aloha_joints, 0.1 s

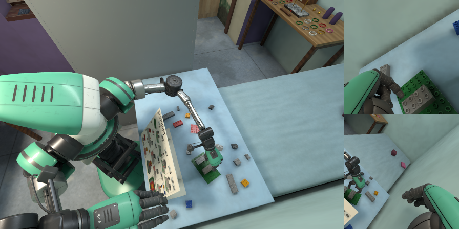R joints 111 18 -21 78 72 -114 -5, 523 -111 1257, 18 8 -98, 56 81 16, 96, tips 15 -12 123, 21 106 124, 4 106 125, -13 107 122, -28 104 102. L joints 84 56 -79 90 73 -47 7, 635 234 772, 2 2 -100, -88 48 -1, 30, tips 15 -16 124, 16 -76 126, 6 -45 68, -10 -40 60, -22 -40 54. Torso joints 155. Base. Camera 605 -72 1697, -30 43 -85, 84 54 -3
[1.471, 0.984, -1.382, 1.572, 1.283, -0.818, 0.118, 0.31, 0.015, -0.016, 0.124, 0.016, -0.076, 0.126, 0.006, -0.045, 0.068, -0.010, -0.040, 0.060, -0.022, -0.040, 0.054, 1.946, 0.308, -0.371, 1.369, 1.250, -1.992, -0.088, 1.00, 0.015, -0.012, 0.123, 0.021, 0.106, 0.124, 0.004, 0.106, 0.125, -0.013, 0.107, 0.122, -0.028, 0.104, 0.102, 0.155, 0.000, 0.000, 0.000]

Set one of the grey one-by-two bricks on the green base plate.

[1.436, 1.153, -1.324, 1.660, 1.584, -0.845, -0.314, 0.30, 0.015, -0.017, 0.124, 0.015, -0.077, 0.125, 0.006, -0.044, 0.073, -0.010, -0.041, 0.064, -0.022, -0.039, 0.056, 1.944, 0.308, -0.371, 1.369, 1.250, -1.991, -0.088, 1.00, 0.015, -0.012, 0.123, 0.021, 0.106, 0.124, 0.004, 0.106, 0.125, -0.013, 0.107, 0.122, -0.028, 0.104, 0.102, 0.155, 0.000, 0.000, 0.000]
